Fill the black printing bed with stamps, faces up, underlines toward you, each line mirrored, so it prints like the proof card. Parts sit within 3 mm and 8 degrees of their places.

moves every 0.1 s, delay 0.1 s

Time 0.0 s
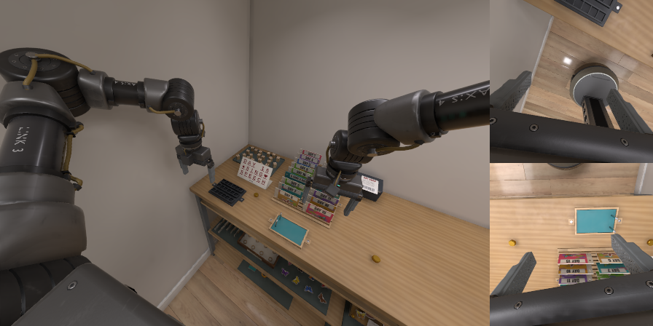C537 R562605330500600500408500540110e583500279 L457606365500600500592500460110e405519337 E523537

hold
R500497500 L500497500
R500491500e500491500 L500491500e500491500
R500482500e500482500 L500482500e500482500
R500474499e500475499 L500474499e500475500
R500472499e500474498 L500472499e500475499
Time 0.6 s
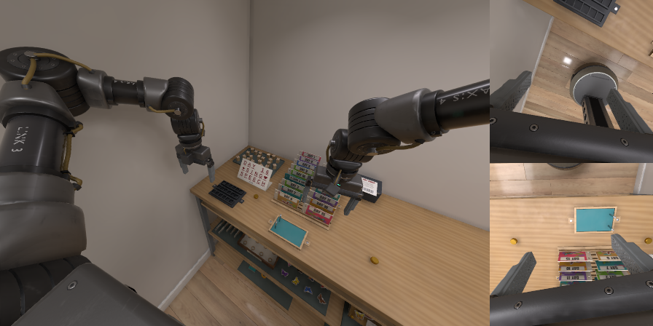C537 R562605330500600500408500540110e583501278 L457605365500600500592500460110e405520336 E523537

R500473499e500475498 L500473499e500476499
R500476500e500477500 L500476500e500477500
R500479500e500478501 L500479500e500478501
R500484500e501481503 L500484500e501480502
R500492500e500488503 L500491500e501487502
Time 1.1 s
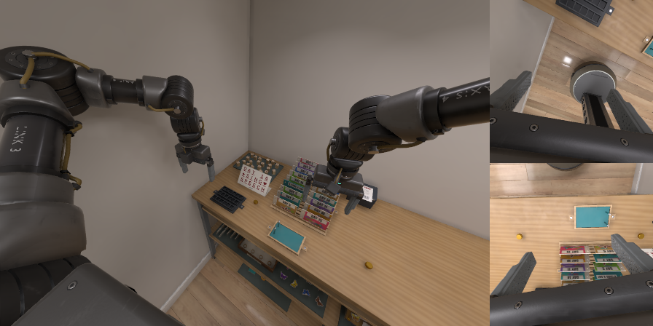C537 R562604330500600500408500540110e583500278 L457604365500600500592500460110e405520336 E523537

Re500496502
R501500500
hold
hold
hold
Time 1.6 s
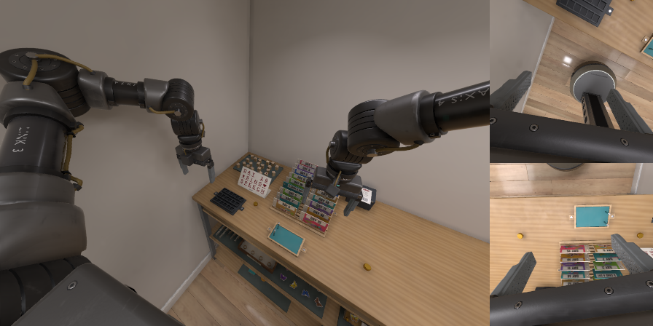C537 R562606330500600500408500540110e583500278 L457606365500600500592500460110e405519336 E523537

L515506493500507500460
L530513486500514500460
L545521478500521501460
L553524474500524500460e545502516
L556525467500526500460e550504516
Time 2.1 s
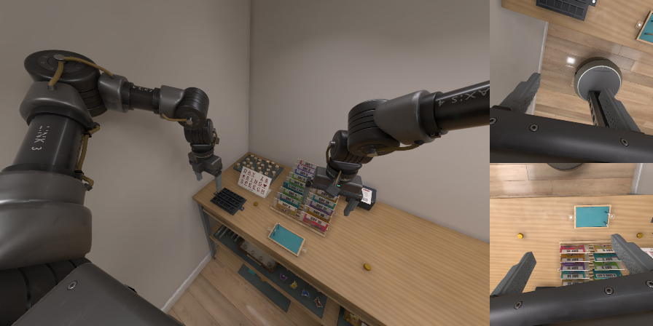C537 R562605330500600500408500540110e584500279 L469612359500600500582500442078e413520340 E523537

L554525462500527500460e552507514
L549525458500528500473e553510512
L545525455500528499500e554509508
L542524451500528499500
L540524447500528499500
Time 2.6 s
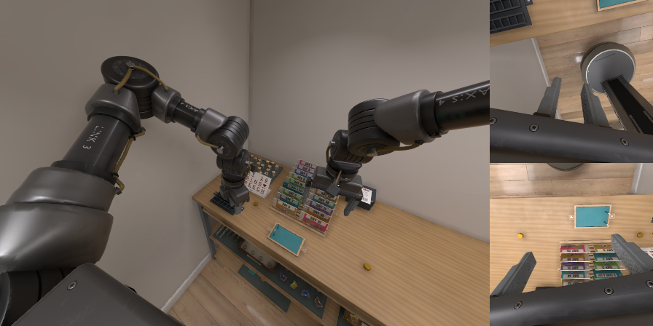C537 R562605330500600500408500540110e583500278 L494624339500600501546501411030e439523347 E523537

L535523445500529500500
L531523443499529500500
L526523439499530500500
L521522437500529500500e565517484
L514521434500530499500e566517477
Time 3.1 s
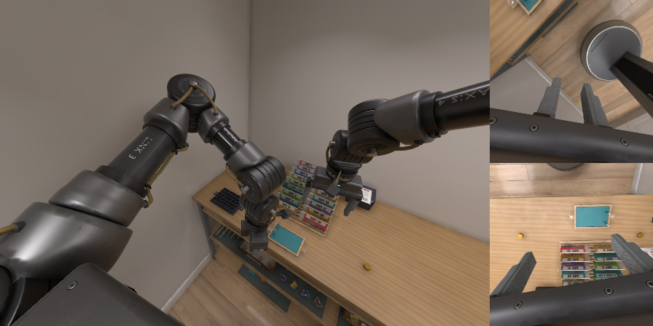C537 R562605330500600500408500540110e583500279 L510636311500600500498500400030e469531345 E523537

L509520434500529500500
L507523435499527500500
R501500499500501500500 L504528440500524500500
R511504495500505500500 L492540456500516500500e540556477
R524508490500509500500 L477550475500508500500e516570493
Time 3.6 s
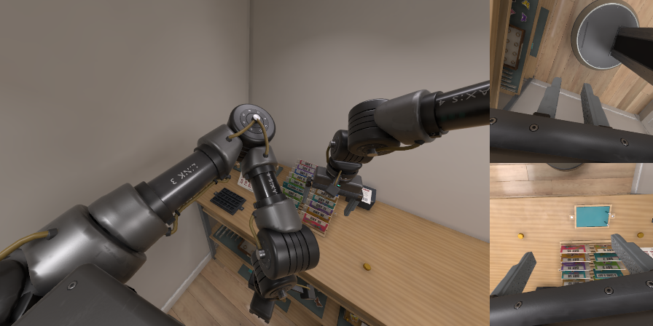C537 R562605330500600500409500541110e583500279 L513648280500600501454500411030e501543331 E523537

R538513485500515500500e537507491 L465556486499503500500e495579503
R545515482500519500500e553515489 L460555490e484581503
R550516479500521500500e563524486 L462555490500495500500
R553516476500521500500e562527482 L465558490500488500500
R553515476500520500500e556527478 L468560490500481500500
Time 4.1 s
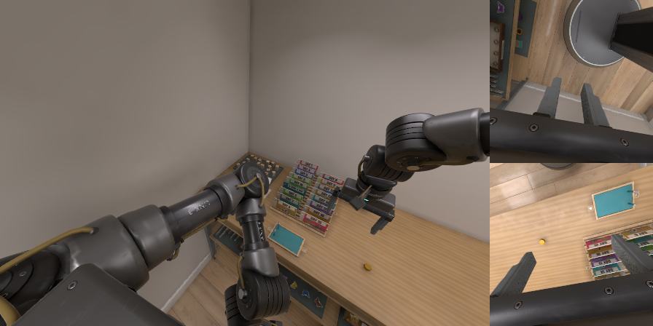C537 R583612321500600500424500565110e603505273 L497676272500600500453500412030e501580329 E523537

R552514477500520500500e551526475 L468560491500476500500e445571499
R551514478500521500500e548528473 L468560492500470499500e424575497
R550513478499521500500e545528471 L470558493500465499500e409570492
R551512478499521500500e538524469 L476557494500460500500e403562482
R552511477500521499500e534523468 L482556496500458500500e414548477
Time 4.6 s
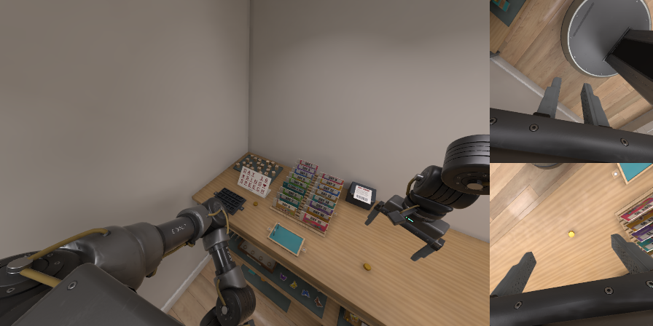C537 R609619309500600500451500587110e629519261 L482705268500600500500500400030e471615327 E523537

R552511477500521499500e531522467 L484558496500458500500e432533476
R552511477500521500500 L483560496501459499500e450523477
R553510478500521500500 L481562495500462499500e458521473
R552509478500520500500 L479563495500466498500e462522467
R552508478500521499500 L476564494500470498500e471522464
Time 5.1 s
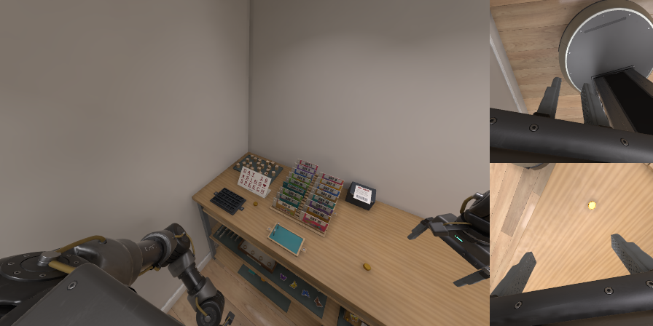C537 R634625299500600500486500599110e643529245 L472735265498600500563501423030e439633315 E523537

R551507478500521499500 L474561494500475498500e483520463
R552506478500521499500 L472560493500479498500e491520461
R553506478500520500500e512517477 L469558492500482499500e496520457
R552505478500520500500e510518480 L466556490500486499500e500520452
R549504478500520500500 L466551491501490499500e505519447
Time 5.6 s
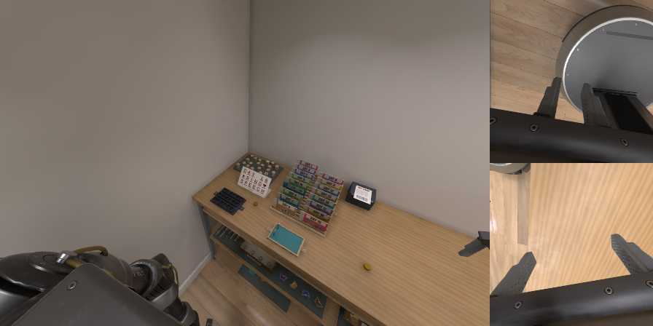C537 R660628287500600500521500598110e650535232 L457766262499600499588501452030e431644295 E523537

R541502482500517499500 L469542492501494499500e507516445
R532501486500513499500 L474532494501496499500e511513447
R519500492500508499500 L483519497500498500500e509507463
Le505503484
hold
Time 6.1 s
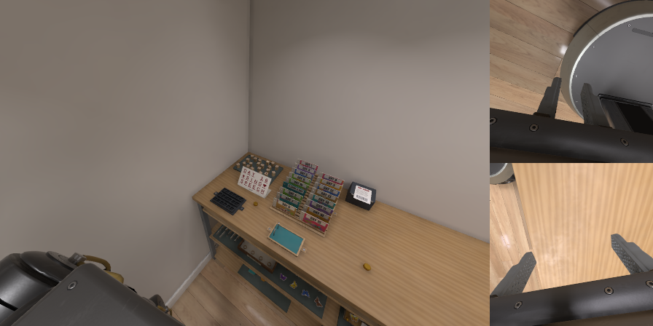C537 R676629280500600500543500590110e652539228 L444783259500600500592500460030e435651271 E523537

L500500501
hold
hold
hold
B493500507
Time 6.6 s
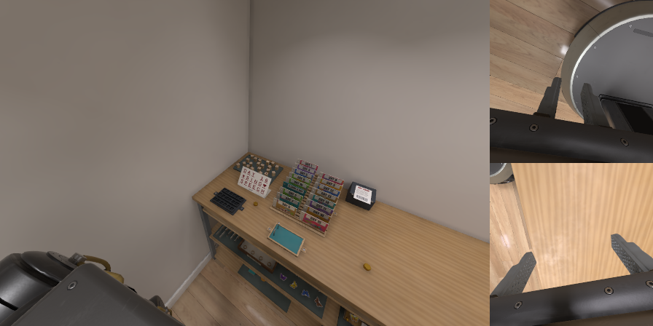C537 R676629280500600500543500590110e652539227 L444783259500600500592500460030e435651270 E523537

R500500500 L500500500 B480500519
R499499499 B464499535
R496496497 L498500497 B452498547
B444497555
R497498499500499500500 B440497557
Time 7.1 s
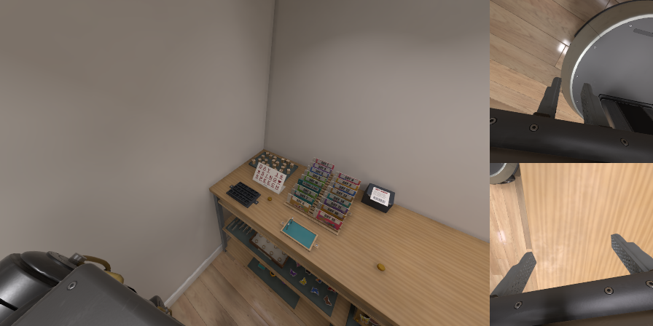C537 R676629281500600500543500590110e654539227 L444783258500600500592500460030e437651274 E523537

B441497556
B448497550
B459498540
R502501501 B471499526
B487500511
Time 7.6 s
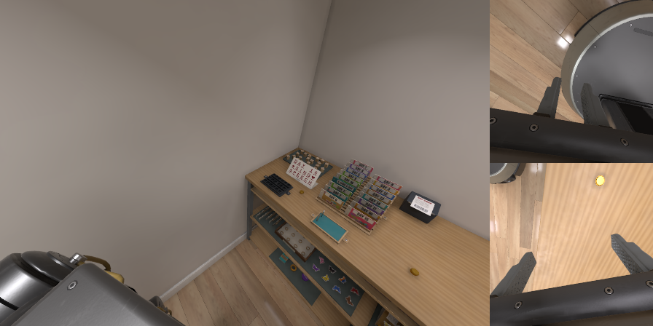C537 R676629281500600500542500591110e654539229 L445783259500600500592500460030e437651273 E523537

R503502501500501500500 L501500502 B498500511
B501500525
R501502504 B500500546
B500500558
R495496501 B500500562
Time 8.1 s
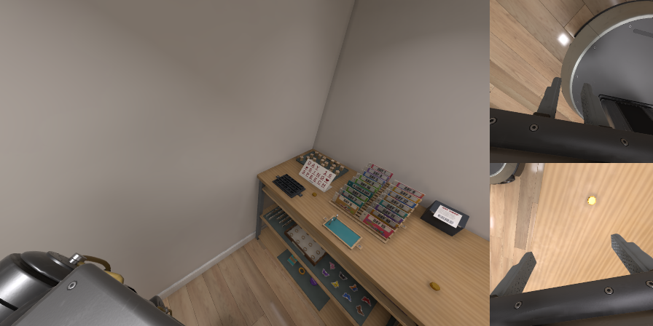C537 R676630281500600500543500590110e651539224 L443782258499600500592500460030e435651271 E523537

L498500499 B500500556
B500500543
R503502498 B500500524
L501500501 B502500509
R501500496 B508500503
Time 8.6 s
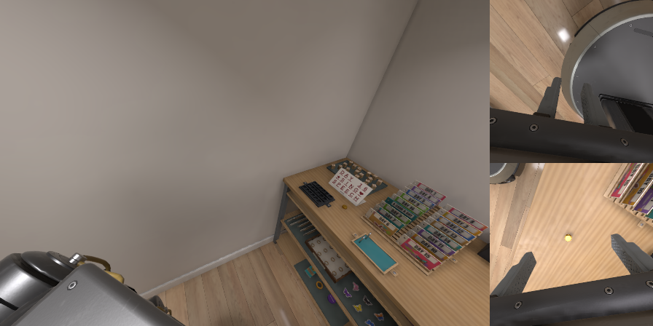C537 R676629281500600500543500590110e652539227 L444783258500600500592500460030e435651270 E523537

B516500505
B525500509
B533500513
B541500516
B548500519
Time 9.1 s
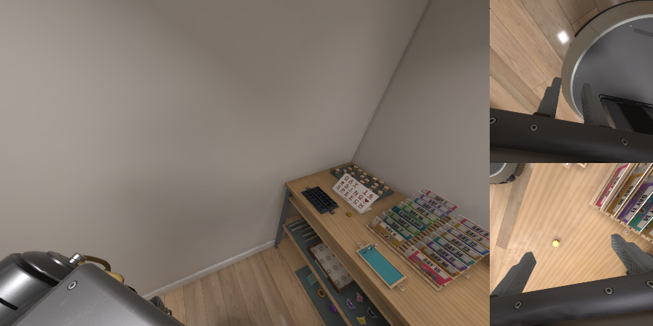C537 R676629280500600500543499590110e652539224 L444783259500600500592500460030e435651268 E523537

B554501521
R500500502 B560501524
B564501524
B569501525
B571502527
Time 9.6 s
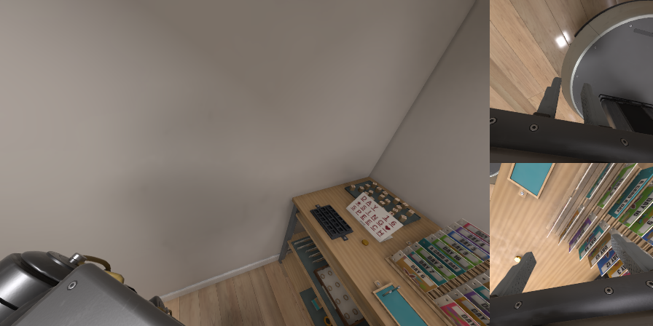C537 R676629281500600500543500590110e651539223 L444783259500600500592500460030e434651267 E523537

B573502529
L500500499 B574502528
B573502526
B571502526
R499499499 B569502525
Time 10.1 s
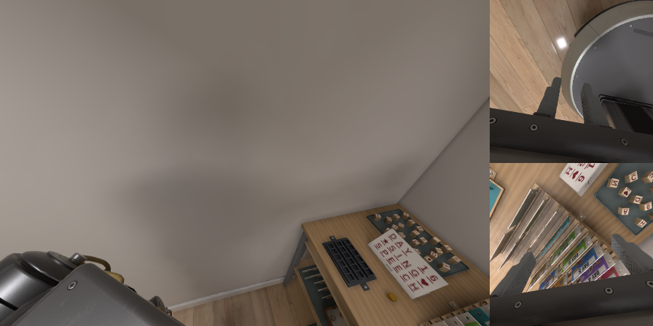C537 R676629281500600500543500590110e651539222 L444783258500600500592500460030e434651266 E523537

B565501523
B561501522
B555501521
B549501519
R499499498 B541501515
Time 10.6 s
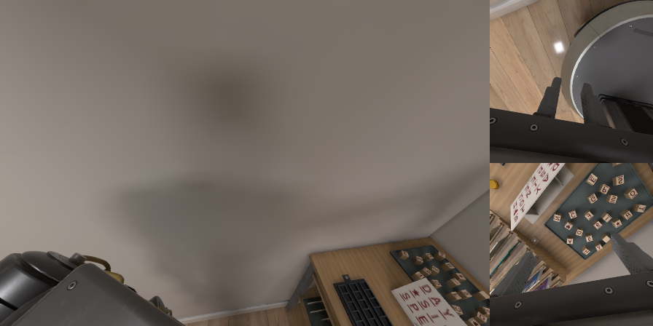C537 R676629280500600500543500590110e651539224 L444783258500600500592500460030e434651267 E523537

B533501512
B525500509
B517500505
B508500503
hold
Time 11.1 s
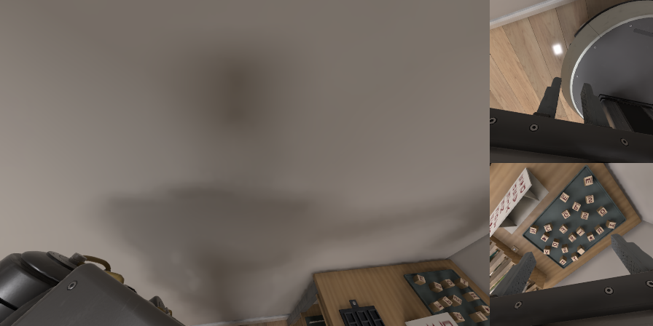C537 R676629280500600500543500590110e652539226 L444783258500600500592500460030e435651269 E523537

hold
hold
hold
hold
hold
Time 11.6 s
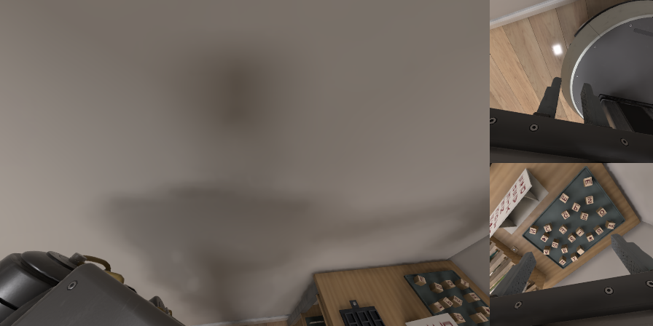C537 R676629280500600500543500590110e652539227 L444783258500600500592500460030e435651270 E523537

hold
hold
E497501
E481504
E455509
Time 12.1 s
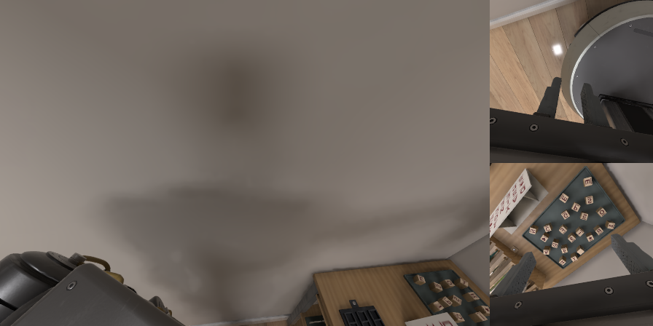C537 R676629281500600500542500591110e652539228 L444783258500600500592500461030e435651269 E523537

E422515
E391521
E365526
E347529
E339531
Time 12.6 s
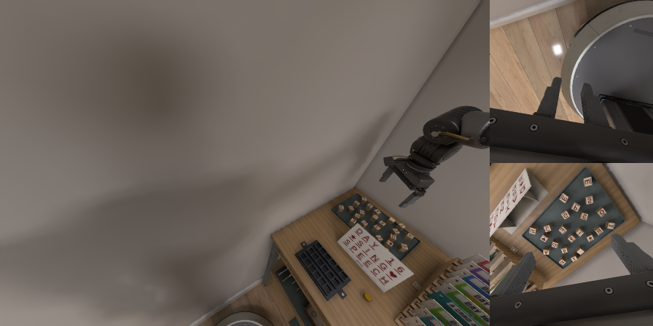C543 R631627358500600500495500600110e635537300 L436781229500600500600500508030e423649235 E495543

E342530
E354528
E375524
E405518
E440511
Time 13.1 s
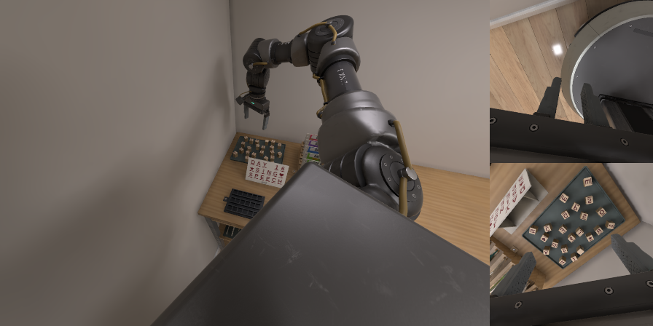C551 R503624414500600500427500568110e546534375 L454778186500600500566500575030e440646181 E451551

hold
hold
hold
hold
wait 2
R512501503500502500460
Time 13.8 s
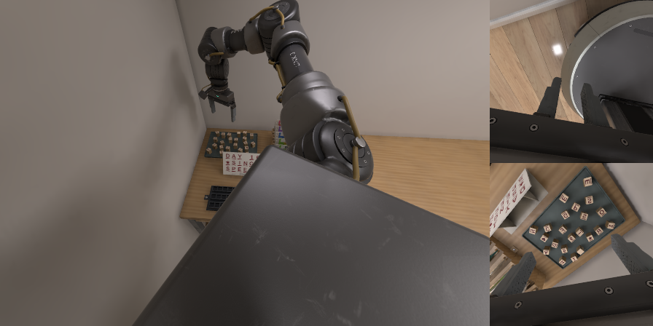C553 R475623413500600500417500556110e524534381 L461777180500600500554500584030e448646173 E442553

R526504506500505500460
R540513509500510500460
R546523510500514500460
R544535510500517500460
R536544509500517500460e523529502
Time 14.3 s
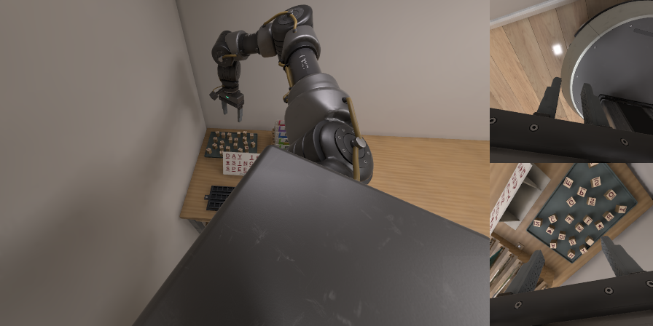C553 R488628416500600500425500566076e534537382 L461777180500600500554500584030e448646173 E442553

R526550506500517500463e513534501
R519554505500517500500e505534501
R513557503500517500500
R508555503500516500500
R504548501500512500500
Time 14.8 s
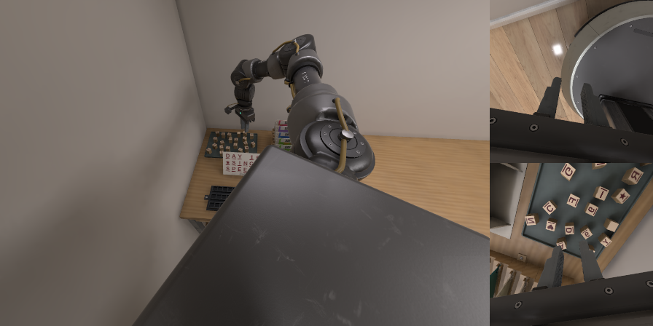C553 R501653419500600500447500585024e540553382 L461777180500600500554500584030e449646173 E442553

R501537500500507500500
R500521499
R499508500501501501500
hold
hold
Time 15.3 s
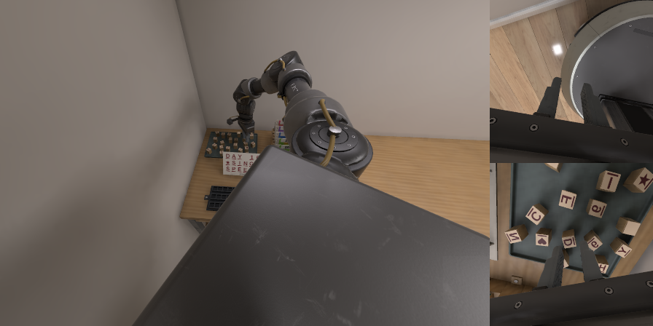C553 R502669419500600500458500591024e535561382 L461777180500600500554500584030e449646173 E442553

R500499499500500500500
R499503498500501500500
R496509496500502500500
R496516495500502500500
R498518497
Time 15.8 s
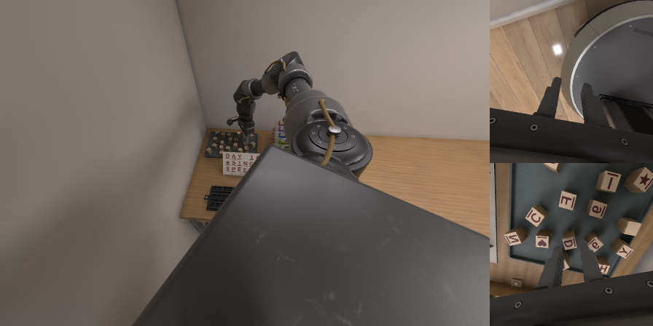C553 R502670419500600500459500591024e535562382 L461777180500600500554500584030e449646173 E442553

R499516499500501500500
R499511499
R500505500500500500485
R501502500
hold
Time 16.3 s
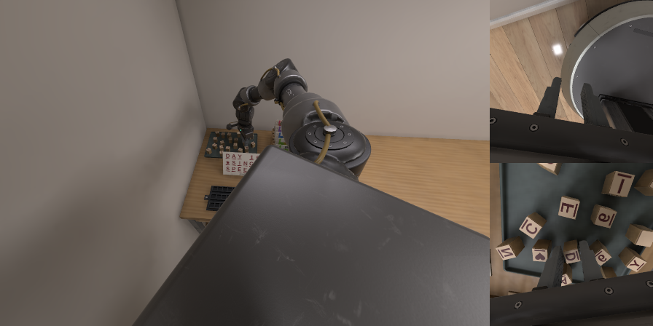C553 R501677418500600500460500592024e532566382 L461777180500600500554500584030e449646173 E442553

hold
hold
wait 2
R500493500
R500486500
R499477500
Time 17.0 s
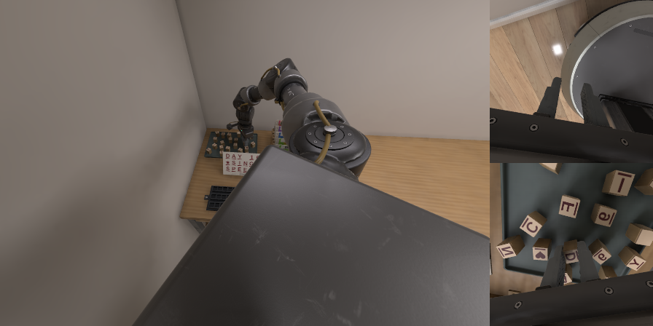C553 R501675418500600500460500592019e533566382 L461777180500600500554500584030e449646173 E442553

R500473499500502500500
R499465497500510500500
R500459495500521500500
R499459490500531500500
R499464486499538500500
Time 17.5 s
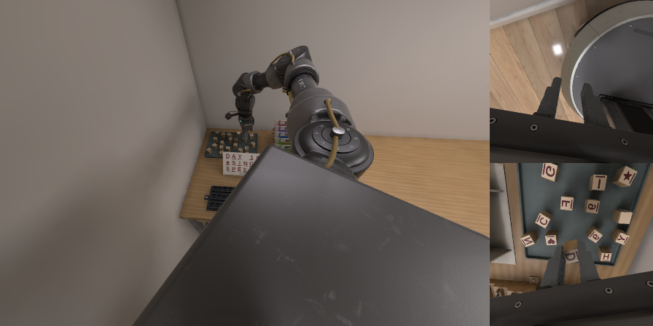C553 R501659417500600501478499598019e540558382 L461777180500600500554500584030e449646173 E442553

R498468480499541500500
R497471476499542500500
R498476471499542499500e516491497
R497479468499543499500e513492497
R497484466499543500500e513495497
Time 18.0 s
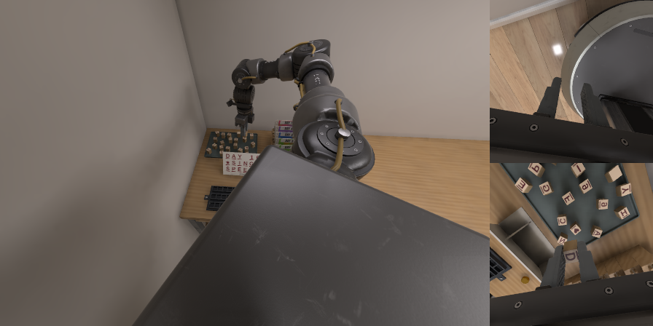C553 R500645405500600500546500589019e550553381 L461777180500600500554500584030e449646173 E442553

R496487464500543500500
R497490463499543500500
R497492462499543500500
R497495462499543500500
R497497462499543499500
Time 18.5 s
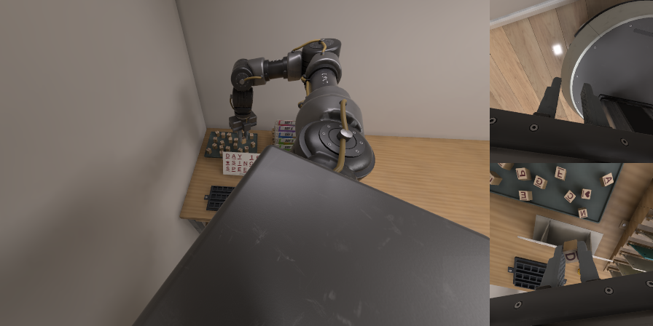C553 R498639388500600500593500536019e555551380 L461777180500600500554500584030e448646173 E442553

R497498462499543500500
R497499462499542500500
R497501462500543500500e492498502
R496503462499543500500
R496505462499543500500
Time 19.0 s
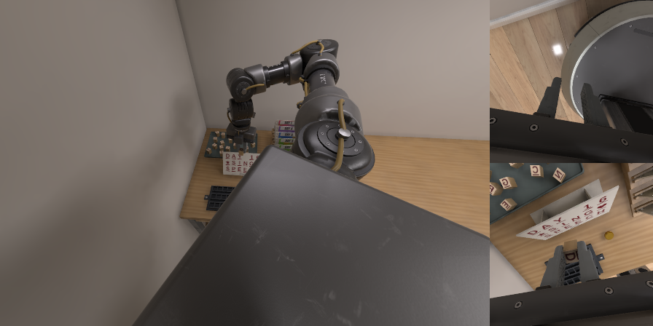C553 R497639369500600501594501465019e553552380 L461777180500600500554500584030e449646173 E442553

R497508462499542500500e479500505
R497511464500543500500e475498504 Le497501498
R497514465500543500500
R497519468499543500500
R497524471499543500500
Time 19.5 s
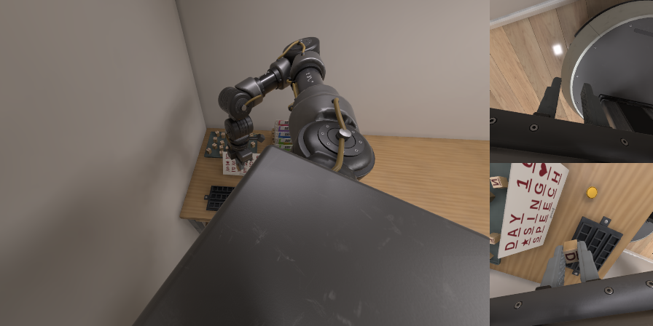C553 R495644351500600501547501412019e543552382 L461777180500600500554500584030e448646173 E442553

R498531478499541500500
R500535484500537500500
R500532491500524500500
R500525496500511500500
R500514499
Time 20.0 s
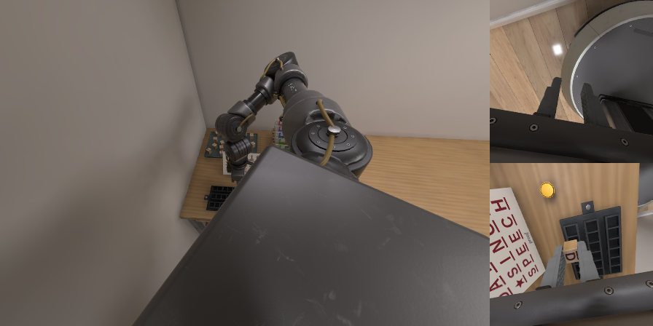C553 R494659342500600500492500400019e531562382 L461777180500600500554500584030e448646172 E442553

hold
hold
hold
hold
R501510500500499500500
R503520500500498501500
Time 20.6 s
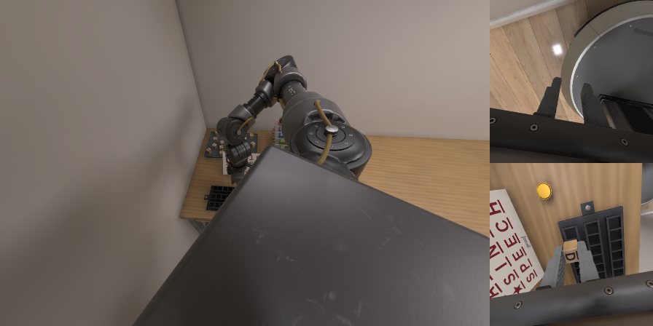C553 R495661342500600500491500400019e531564382 L461777180500600500554500584030e448646173 E442553

R503524500
R502520501
R500514500
R499508500
hold
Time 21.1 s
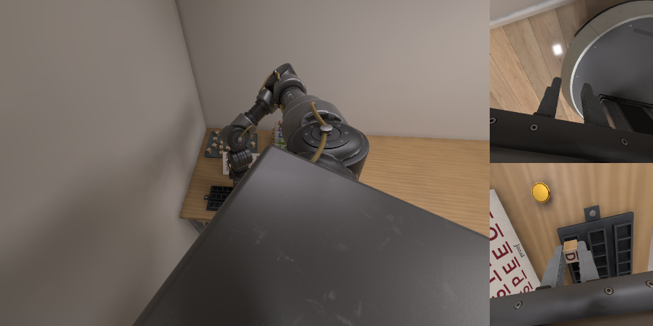C553 R495670342499600500493500400019e532570381 L461777180500600500554500584030e448646172 E442553

R500501500
hold
hold
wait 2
R501501500
R501503500
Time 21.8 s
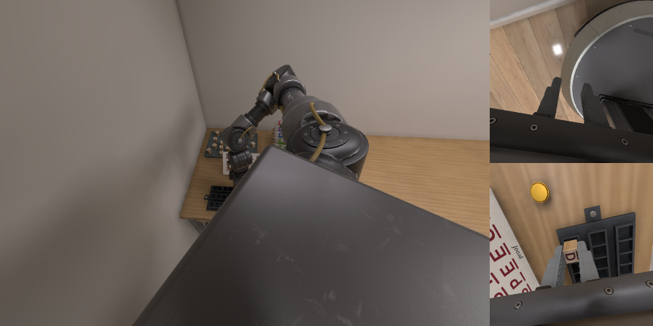C553 R495671343499600500493500400019e532570381 L461777180500600500554500584030e448646173 E442553

R501505500
R500506500
R500506499
R500506499
R500506500
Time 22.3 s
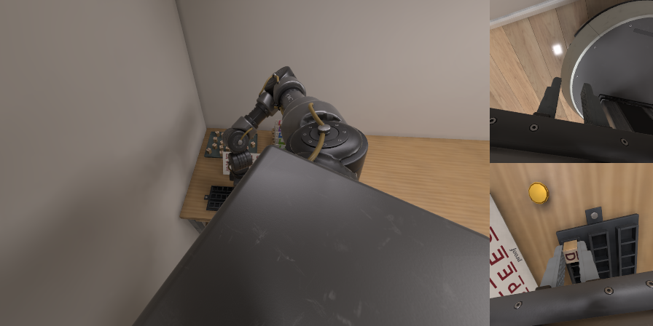C553 R496674343499600500493500400019e532572381 L461777180500600500554500584030e448646173 E442553

R500505500
hold
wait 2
R500500500500500500511
hold
hold
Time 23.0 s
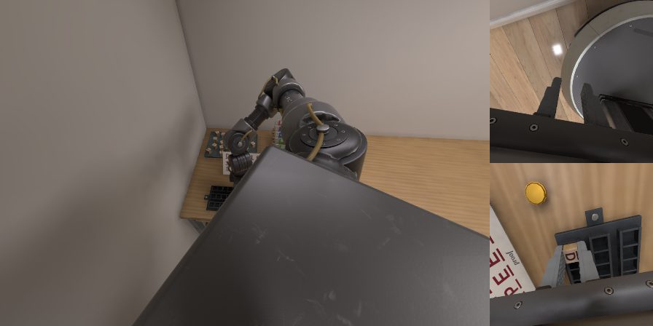C553 R496676342499600500493500400019e532573381 L461777180500600500554500584030e448646173 E442553

hold
R500499500
hold
hold
hold
R501491500
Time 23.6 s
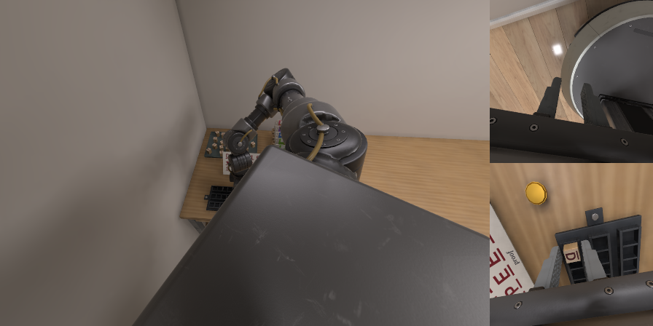C553 R496675342499600500493500400030e532573381 L461777180500600500554500584030e448646173 E442553

R501480500500499500500
R501466502500493500500
R501456506500485499500
R503451514500475499500e517466505
R505452523500467500500
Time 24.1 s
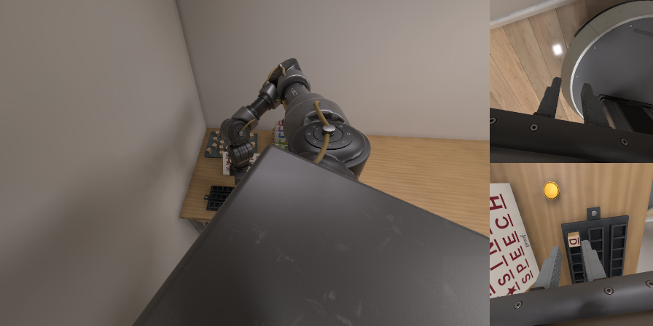C553 R496661344499600500506500400030e535566382 L461777180500600500554500584030e448646173 E442553

R508456534500462500500
R511463542500460500500
R513473550500460499500
R513481553500461499500
R512487556501461500500
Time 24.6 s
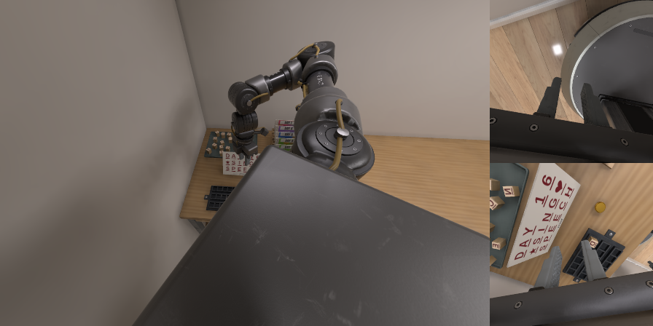C553 R501643363500600499565500424030e553553380 L461777180500600500554500584030e448646172 E442553

R512492557501461500500
R513498556501461500500
R513502557501461500500
R513507557501461500500e500499500
R513512555501461500500e494498502
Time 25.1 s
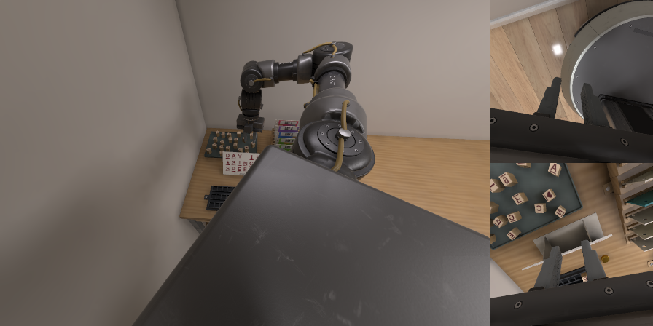C553 R507640391500600499598500479030e562553377 L461777180500600500554500584030e448646172 E442553

R512520553501461500500
R511528549502461500500
R509539540502461500500
R507546530501463500500
R504545518501473500500
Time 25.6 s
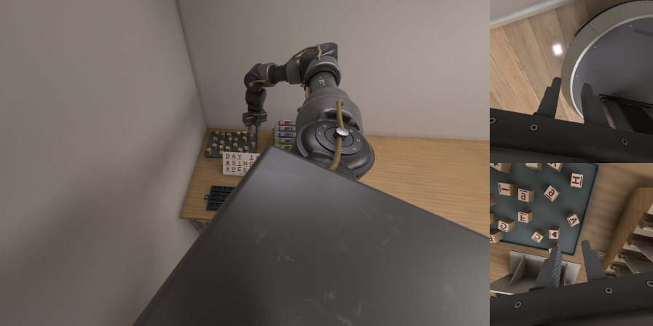C553 R513654414500600500590500543030e556554379 L461777180500600500554500584030e449646173 E442553

R502538509501485500500
R500527502501494500500
R500516500501498500500
R499507499
hold
